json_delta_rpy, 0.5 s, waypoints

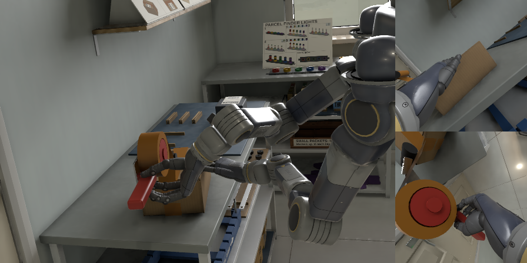R 567 142 217, 95 32 -6, -2 -11 -99, 16, tips 15 30 124, 31 61 125, 4 60 125, -12 59 121, -27 58 109. L 530 -200 40, 63 -13 -76, -74 17 -65, 29, tips 55 -104 74, 26 -142 99, 5 -153 102, -17 -145 97, -40 -121 87. Base. Camera 106 1021 668, 33 -88 -33, -94 -31 -11

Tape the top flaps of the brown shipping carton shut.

{"right": {"position": {"x": 1.4, "y": -3.7, "z": 29.7}, "rotation": {"roll": 4.2, "pitch": 0.6, "yaw": 0.0}, "grip": 0.01, "thumb": {"thumb_x": -2.0, "thumb_y": 38.0, "thumb_z": -18.0}, "index": {"index_x": -11.2, "index_y": -23.4, "index_z": -11.4}, "middle": {"middle_x": 0.3, "middle_y": -8.4, "middle_z": -3.7}, "ring": {"ring_x": 0.4, "ring_y": -7.9, "ring_z": -3.4}, "little": {"little_x": 0.3, "little_y": -2.0, "little_z": -0.4}}, "left": {"position": {"x": -2.0, "y": 0.5, "z": -14.4}, "rotation": {"roll": 0.0, "pitch": 2.1, "yaw": -0.1}, "grip": 0.29, "thumb": {"thumb_x": 0.3, "thumb_y": 0.1, "thumb_z": 0.0}, "index": {"index_x": 0.0, "index_y": -0.7, "index_z": -2.9}, "middle": {"middle_x": -0.1, "middle_y": 0.0, "middle_z": 0.1}, "ring": {"ring_x": 0.1, "ring_y": 0.1, "ring_z": 0.1}, "little": {"little_x": 4.1, "little_y": 12.5, "little_z": 11.2}}, "base": {"forward": 0.2, "left": -0.1, "turn_left": 0.0}}
